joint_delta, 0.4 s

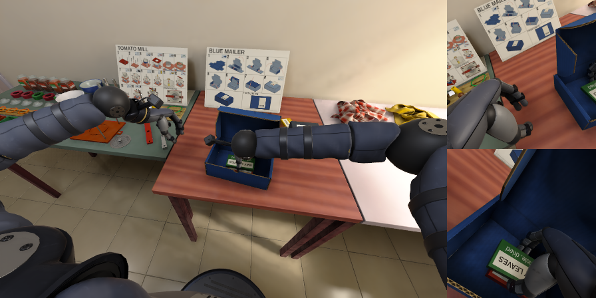R joints 94 7 -108 97 53 -74 99, 526 69 37, 0 0 -100, 100 4 0, 52, tips 15 11 125, 24 78 126, 6 78 125, -10 41 61, -21 40 55. L joints 58 81 -54 122 73 -58 51, 494 299 137, 1 -31 -95, -100 -4 0, 28, tips 15 -25 124, 24 -68 125, 6 -68 125, -10 -40 66, -21 -39 60. Torso joints 612. Base. Camera 127 22 524, 66 19 -73, 28 -96 0

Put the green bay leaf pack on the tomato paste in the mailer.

R500500500500500500500510t500496500i500507500m500506500r500499501l499500501 L500500500500500500500501t500501500i500500500m500500500r500500499l500500500 B500500500
